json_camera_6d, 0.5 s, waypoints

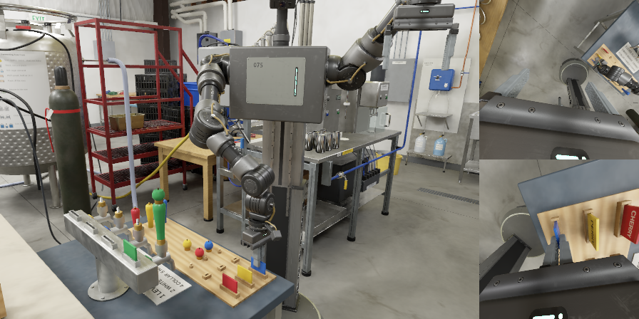R 61 332 1075, -1 96 26, -69 18 -70, 4. L 392 -213 743, -1 97 26, -95 -9 30, 110. Base. Camera 655, 1 -97 -26
{"right": {"position": [0.061, 0.332, 1.075], "rotation": [0.720, 0.190, -0.667, -0.694, 0.182, -0.697], "gripper": 0.004}, "left": {"position": [0.392, -0.213, 0.743], "rotation": [-0.313, 0.244, -0.918, -0.950, -0.095, 0.299], "gripper": 0.110}, "base": [0.000, 0.000, 0.000]}

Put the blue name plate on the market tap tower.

{"right": {"position": [0.051, 0.293, 1.065], "rotation": [0.720, 0.188, -0.668, -0.694, 0.181, -0.697], "gripper": 0.000}, "left": {"position": [0.392, -0.213, 0.743], "rotation": [-0.313, 0.244, -0.918, -0.950, -0.094, 0.299], "gripper": 0.110}, "base": [-0.001, 0.000, -0.001]}
